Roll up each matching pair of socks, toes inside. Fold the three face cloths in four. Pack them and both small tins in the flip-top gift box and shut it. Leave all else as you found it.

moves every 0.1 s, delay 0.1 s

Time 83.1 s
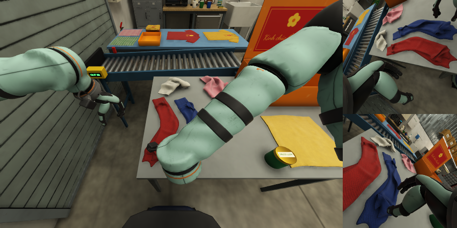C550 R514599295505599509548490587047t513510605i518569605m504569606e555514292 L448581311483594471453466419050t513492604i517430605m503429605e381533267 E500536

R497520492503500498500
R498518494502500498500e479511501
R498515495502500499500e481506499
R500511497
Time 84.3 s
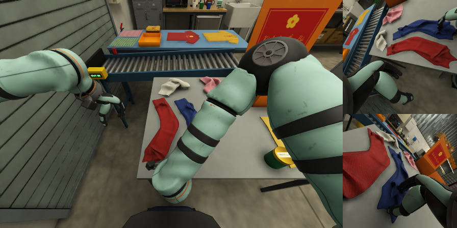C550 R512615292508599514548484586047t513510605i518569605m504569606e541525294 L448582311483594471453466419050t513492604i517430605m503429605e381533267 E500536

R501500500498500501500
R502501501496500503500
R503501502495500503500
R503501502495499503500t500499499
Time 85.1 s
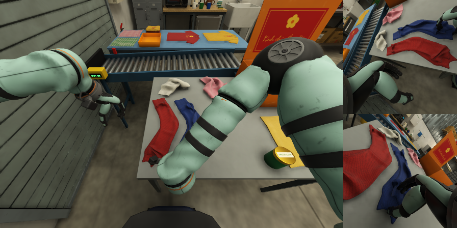C550 R513616292503600506548493587048t513509604i518569605m504568605e548526296 L448582311483594471453466419050t513492604i517430605m503429605e381533267 E500536

Rt500501501
hold
Rt500502501i500498500m500499500
Rt500505500i500495500m500495500
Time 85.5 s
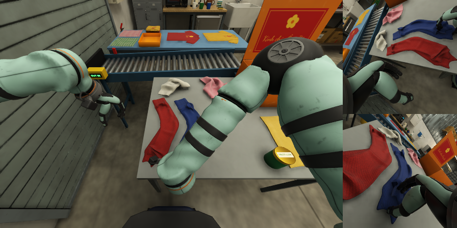C550 R513616292503600506548493587047t513509605i518569605m504569605e548526296 L448582311483594471453466419050t513492604i517430605m503429605e381533267 E500536

hold
Rt500504500i500495500m500495500
Rt500504500i500495500m500495500
Rt500504500i500495500m500495500
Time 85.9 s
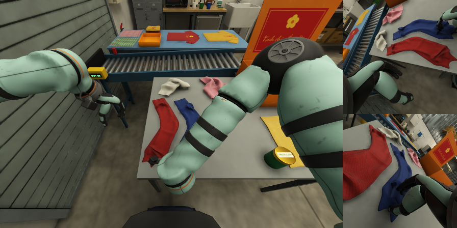C550 R513616292503600506548493587038t513514605i518564605m504564605e548526296 L448582311483594471453466419050t513492604i517430605m503429605e381533267 E500536

Rt500504500i500495500m500495500
Rt500504500i500495500m500495500
Rt500505500i500495500m500495500
Rt500505500i500494500m500495500
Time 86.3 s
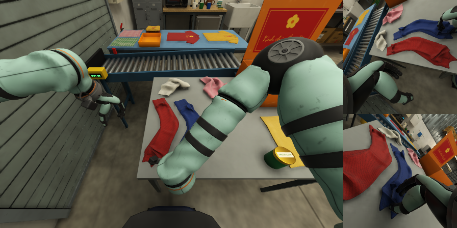C550 R513616293503600507548493587028t513518605i518559605m504558605e548526296 L448582311483594471453466419050t513492604i517430605m503429605e381533267 E500536

Rt500505500i500494500m500495500
Rt500505500i500494500m500495500
Rt500505500i500494500m500495500
Rt500505500i500494500m500495500
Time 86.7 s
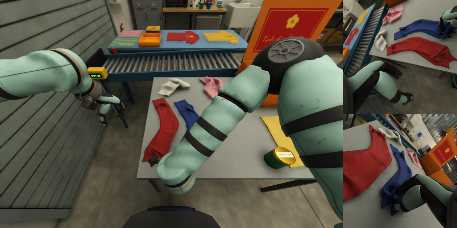C550 R513616293503600507548492587018t513523605i518554606m504553605e548526296 L448582311483594471453466419050t513492604i517430605m503429605e381533267 E500536

Rt500506500i500493500m500495500
Rt500506500i500493500m500495500
Rt500506500i500492499m500495500
Rt500507500i500491498m500494500
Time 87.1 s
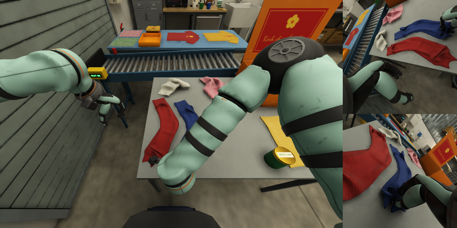C550 R513616293503600507548492587006t513529605i518547607m504548606e548526296 L448582311483594471453466419050t513492604i517430605m503429605e381533267 E500536

Rt500508499m500494499
Rt500504499i499497499
Rt501519493i498488495m500494496
R501501500t503533484i497479489m501489494
Rt506544472i496471482m501485491
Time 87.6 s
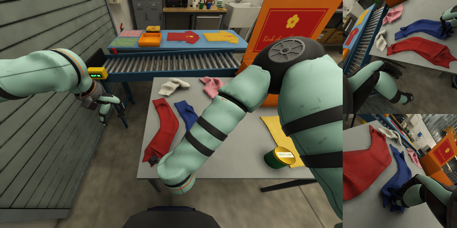C550 R513616293503600507548493587002t513530606i518543606m503544606e548526296 L448582311483594471453466419050t513492604i517430605m503429605e381533267 E500536

hold
hold
hold
Ri496471482
R501501500
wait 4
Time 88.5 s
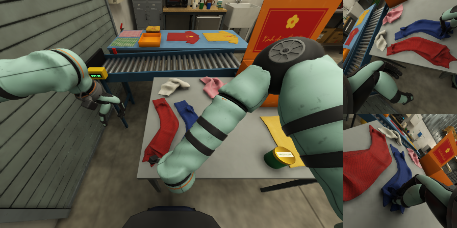C550 R513616293503600507548493587000t513531605i518543606m504544605e548526296 L448582311483594471453466419050t513492604i517430605m503429605e381533267 E500536

hold
hold
R502500500
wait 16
R501497500497500502500
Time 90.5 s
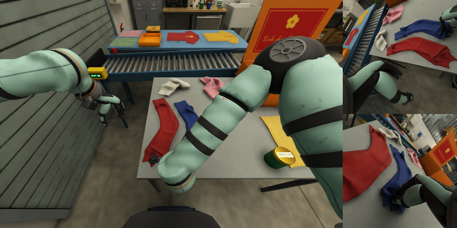C550 R513616293503600506548493587000t513531605i518543606m504544605e548526296 L448582311483594471453466419050t513492604i517430605m503429605e381533267 E500536

R502496501494500503500
R503495501492501504500
R503492501491501505500
R503491502490500506500
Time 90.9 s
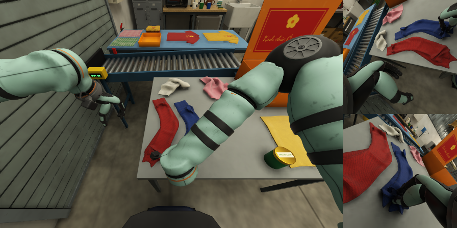C550 R513615293501600500548499587000t513531605i518543606m504544605e555525296 L448582311483594471453466419050t513492604i517430605m503429605e381533267 E500536

R502492502489500506500
R503492503489500506500
R503493503489500506500
R504494503489500507500
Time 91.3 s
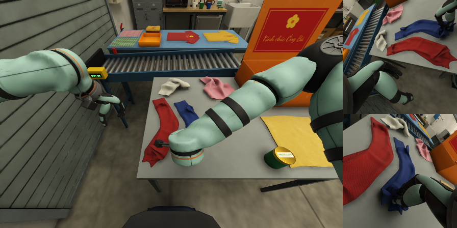C550 R514611294491598483548520586000t513531605i518543606m504543605e568525296 L448582311483594471453466419050t513492604i517430605m503429605e381533267 E500536

R504494504489501507500
R505495506488501507500
R505496507487500508500
R505496508487500508500
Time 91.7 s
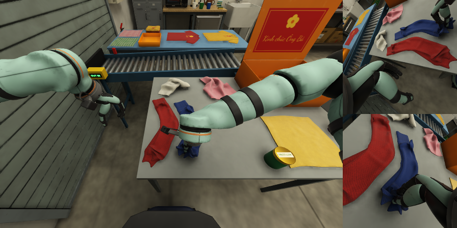C550 R515609296481592466546539580000t513531605i518543606m504543605e580528294 L448582311483594471453466419050t513492604i517430605m503429605e381533267 E500536

R506496508487500507500
R506497508488500507500
R505498508488500507500
R506501508488500507500
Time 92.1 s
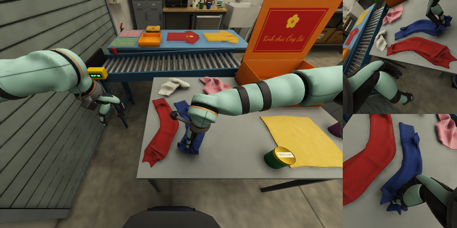C550 R517608299471581449540559570000t513531606i518543606m504543605e589532291 L448582311483594471453466419050t513492604i517430605m503429605e381533267 E500536

R506503509488500507500
R506505509489500507500
R506508509489500507500
R506509509489500506500
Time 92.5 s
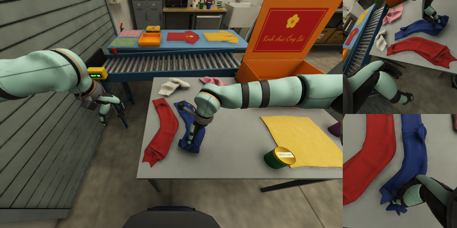C550 R518608302464569437534573560000t513531606i518543606m504543605e593537290 L448582311483594471453466419050t513492604i517430605m503429605e381533267 E500536

R506508508490500506500
R505506506492500505500
R504505505494500504500
hold
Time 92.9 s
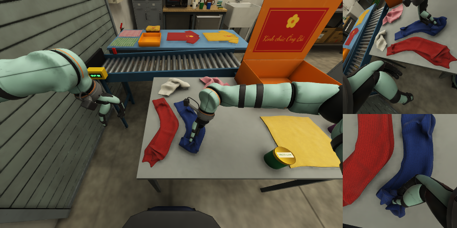C550 R521612306459554427527584547000t513531606i518543606m504543605e594543290 L448582311483594471453466419050t513492604i517430605m503429605e381533267 E500536

hold
hold
hold
hold
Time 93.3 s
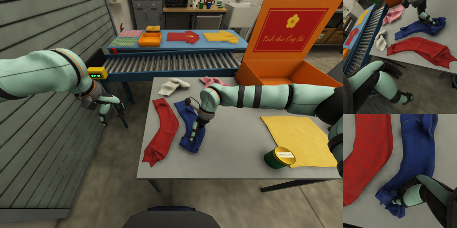C550 R521613307457550425524587544000t513531606i518543606m504542605e594545290 L448582311483594471453466419050t513492604i517430605m503429605e381533267 E500536

R500500499
hold
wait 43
R500498499t506543474i496472483
R500497499500500499500t504532483i497481490m500494495
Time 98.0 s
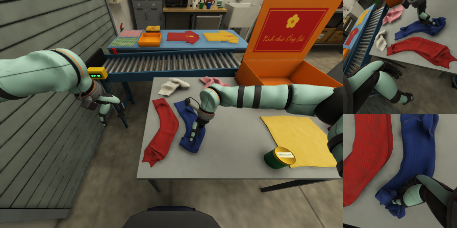C550 R521613307457550425524587544000t513531606i518543606m504542605e593545290 L448582311483594471453466419050t513492604i517430605m503429605e381533267 E500536

R500496499t501509495i499503499m500506499
R500495499501500500500t500492499i499512499m500514500
R501495499t500488499i499516499m500515500
R501496499501500499500t500485500i500515499m500514501
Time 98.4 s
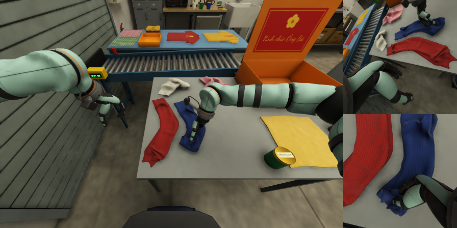C550 R521612307458551425525586544004t513531604i518547605m504549604e593544290 L448582311483594471453466419050t513492604i517430605m503429605e381533267 E500536

R500496499501500499500t500493500i500507500m500511501
R500496499t500498500i500501500m500509501
R501497500501500500500m500507501
R501498500
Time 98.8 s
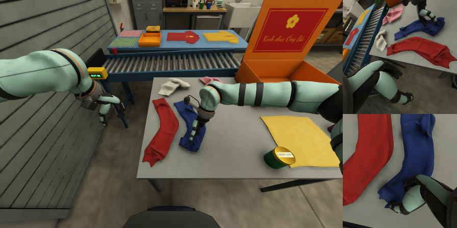C550 R521611307458552426526585545028t513519604i518560605m504560605e593543290 L448582311483594471453466419050t513492604i517430605m503429605e381533267 E500536

Rt500501500
hold
R501499499m499502501
hold
Rm499501501
hold
Rt500496501i500503501m500504501
R504498505502500499500t500493500i500507500m500509500
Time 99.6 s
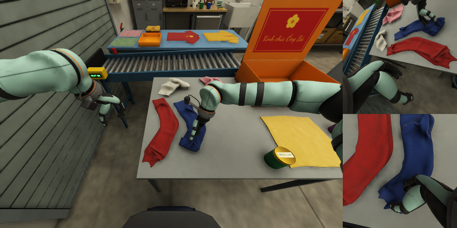C550 R521611307458553426526585546027t513520604i517559605m503561605e594542290 L448582311483594471453466419050t513492604i517430605m503429605e381533267 E500536

R508496512504500498500i500506500m501509500
R509494514505500497500m501508500
R508493513507500496500m501506500
R505492507509500495500
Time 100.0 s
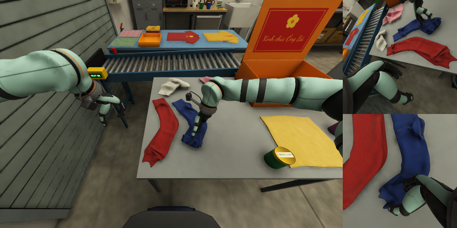C550 R524609312461559429529581551041t513514604i518565605m504569606e593540290 L448582311483594471453466419050t513492604i517430605m503429605e381533267 E500536

R501490500510500495500m500499500
R498488496512500494500m499496500
R498487495513500493500m499495499
R498487494514500492500
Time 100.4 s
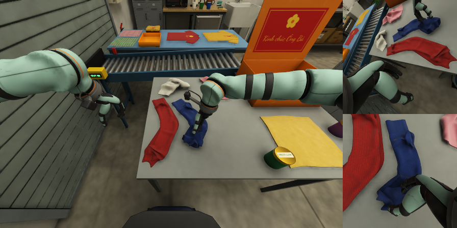C550 R525606313466573441536568563041t513513604i518566605m503568606e594535289 L448582311483594471453466419050t513492604i517430605m503429605e381533267 E500536

R497487494515500491500m500498500
R497490494514500491500
R497492494514500492500
R497495493513500493500
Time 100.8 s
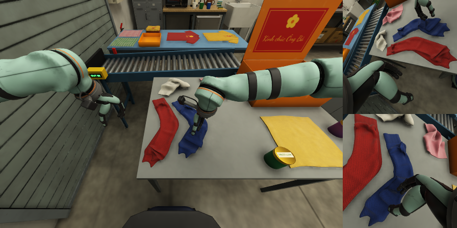C550 R524602312477588458544548576040t513513604i518566605m503566605e591527289 L448582311483594471453466419050t513492604i517430605m503429605e381533267 E500536

R496498492513499493500
R496499492513500492500
R496499491514500492500
R496500491514500492500
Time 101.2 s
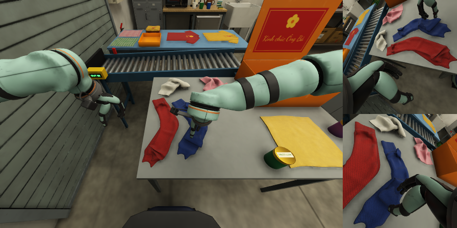C550 R522602310486596475547529583040t513513604i518566605m503565605e585522290 L448582311483594471453466419050t513492604i517430605m503429605e381533267 E500536

R496500491514500492500
R496500491513500492500
R496500491513500493500
R496501491512500493500
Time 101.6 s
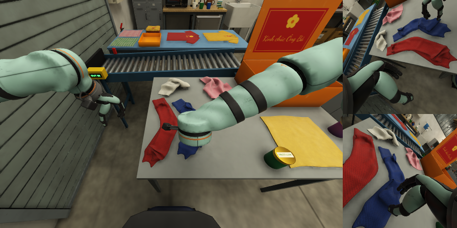C550 R521602307498600496549505587040t513513604i518566605m503565605e573518292 L448582311483594471453466419050t513492604i517430605m503429605e381533267 E500536

R497501492510500494500
R498500493508500495500
R499500495507500496500
R500499497
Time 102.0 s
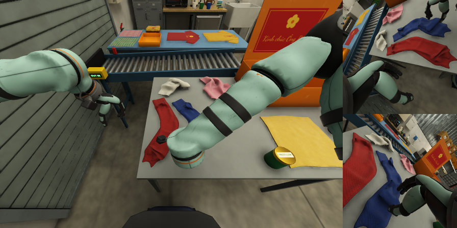C550 R520603304507599513548485586040t513513604i518566605m503565605e560516293 L448582311483594471453466419050t513492604i517430605m503429605e381533267 E500536

R500499498
hold
hold
R505498500499499500500 L505500498501503499500t500497500i500502500m500501500
R510497501498498501500 L510501497501506498500t500494500i500505500m500505500
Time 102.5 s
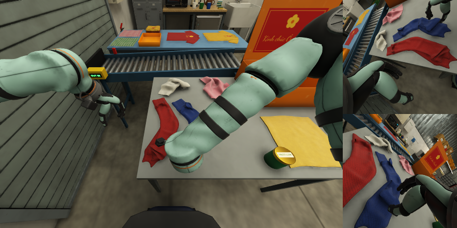C550 R519603304508599515548483586040t513513604i518566605m503565605e557516293 L448582311483594471453466419050t513492604i517430605m503429605e381533267 E500536

R514496502497497501500 L514501496501508498500
R516495502496497501500 L515501496502509498500m500504500
R516495503496496501500 L516502496503510497500t500492500i500505500
R517495503496496502500 L517503495502511496500t500499500i500501500
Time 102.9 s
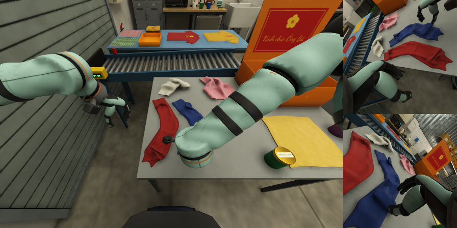C550 R524602305507599511545487588040t513513604i518566605m503565605e566514292 L453583310483595474444469423041t513487604i517434605m503434605e382535269 E500536

R518495504496496502500 L517503495502512496500t500493499i500505500m500502500
R520495504495495502500 L518503496503513495500t500502500i500498500m500501500
R521495504495495502500 L520503495503513495500
R521494504495495502500 L520503495503513495500
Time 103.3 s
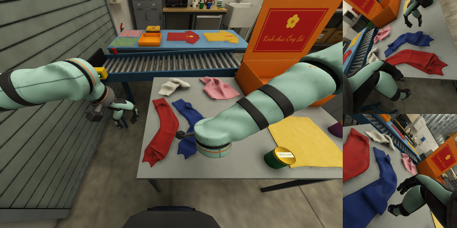C550 R531601307504600505540494592040t513513604i518566605m503565605e580512288 L460585309484597480430475433033t513482604i517438605m503436605e383539272 E500536

R521494504494495502500 L520504494503514495500
R522494504494495502500 L521504494503515495500
R522494505495495502500 L521504494503515496500t500501500
R522494505495495501500 L521505494503515496500
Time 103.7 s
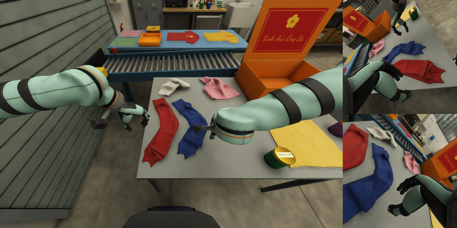C550 R541598309500600495531504595040t513513604i518566605m503565605e595512280 L470588307488599489414484451037t513485604i517435605m503436605e386544275 E500536

R521494504495495501500 L521505494503515495500
R521494504495495502500 L521505494502515495500
R521494504495495502500 L521505494502514496500
R520494503495495502500 L521506494502514496500
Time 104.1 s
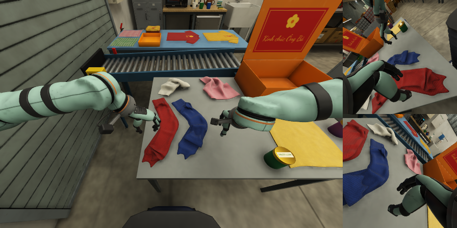C550 R550596311498599487524513596040t513513604i518566605m503565605e607513270 L479590305493600495404492472038t513486604i517435605m503436605e390550280 E500536

R519495503495495501500 L521506495502514496500
R518495503495495501500 L520506495502513497500
R516495502496496501500 L520506494502513497500
R515495501497496501500 L519507494501512498500
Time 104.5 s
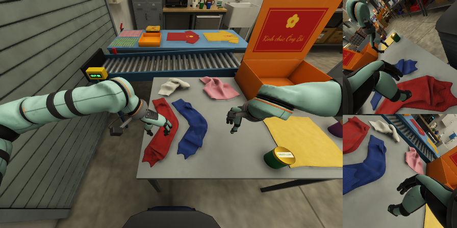C550 R559595312497598479515521597040t513513604i518566605m503565605e614515262 L489594303497600499400497493038t513486604i517435605m503436605e397556285 E500536

R514496500497496500500 L518507494501512499500
R513496500497496500500 L518507494501511499500
R511496500497497500500 L518508493500511499500
R511497499498497500500 L519510492500512499500
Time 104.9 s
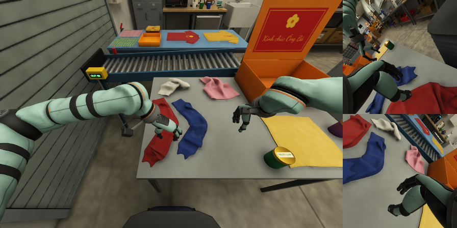C550 R565593313497597474509526596040t513513604i518566605m503565605e618516257 L497597301499600500401499511038t513486604i517435605m503436605e404561289 E500536

R510497499498496500500 L520512492500512500500
R510496499498496500500 L520513492500512500500
R509496499498497500500 L518513492501511500500
R508497499498498500500 L516514492501510500500
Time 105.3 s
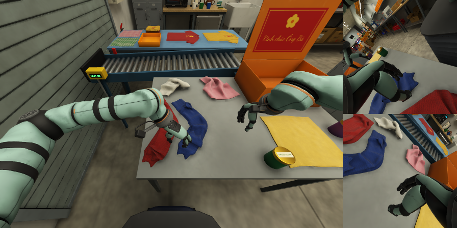C550 R570593313499596471504529596040t513513604i518566605m503565605e620517254 L506603298499600500404500530038t513486604i517435605m503436605e414566292 E500536

R505497499499498499500 L512513494500508499500
R503498499 L507512496500505499500
R501498499500499500500 L502512498
L500512498
